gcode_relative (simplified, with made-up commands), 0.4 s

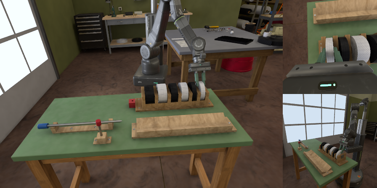R 453 356 118, 48 14 -87, 26 -97 -1, 25. Base. Camera 1356 231 580, -83 -21 -51, -21 98 -5

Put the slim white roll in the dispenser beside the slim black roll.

G91 G1 X0.3 Y0.1 Z0.7 A0.0 B-0.1 C-0.1 S39.8
